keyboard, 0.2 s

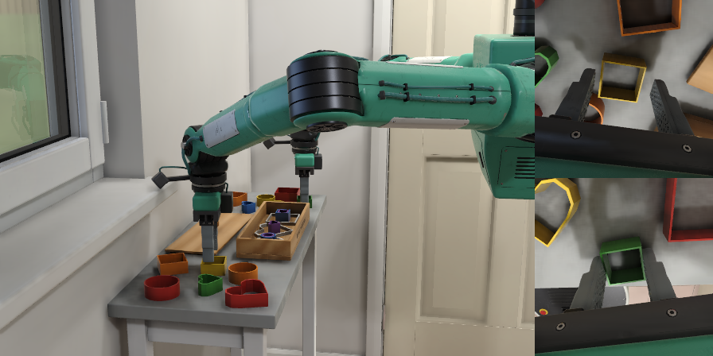R 90 460 1731, 0 100 0, 4 0 100, 37. L -115 439 1271, 0 100 0, 3 0 100, 57. Base. Camera 484, 0 23 97, 100 1 0

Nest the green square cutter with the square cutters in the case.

R> r15 x10
